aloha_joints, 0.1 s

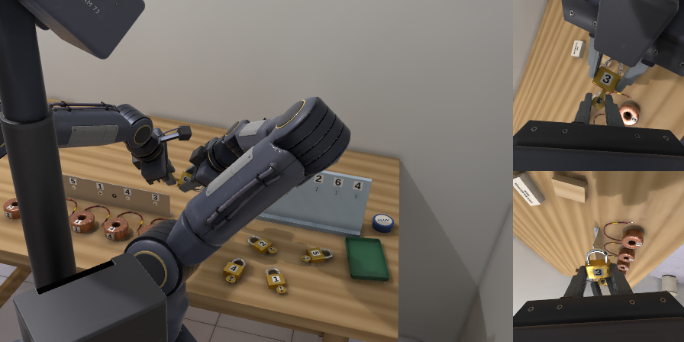R joints -32 -27 -73 125 0 31 -101, 333 -416 164, 66 21 -72, -60 73 -34, 39. L joints -56 63 12 67 -29 37 139, 360 -382 172, 24 -51 -83, -80 38 -47, 21. Torso joints 481. Camera -566 123 865, 65 -54 -54, -60 -80 7
[-0.985, 1.104, 0.214, 1.165, -0.514, 0.642, 2.419, 0.19, -0.566, -0.480, -1.272, 2.174, 0.005, 0.541, -1.763, 0.36, 0.481]

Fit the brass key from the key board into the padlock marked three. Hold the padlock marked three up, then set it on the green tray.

[-0.924, 1.116, 0.285, 1.143, -0.492, 0.676, 2.307, 0.33, -0.567, -0.481, -1.272, 2.174, 0.005, 0.540, -1.764, 0.27, 0.481]
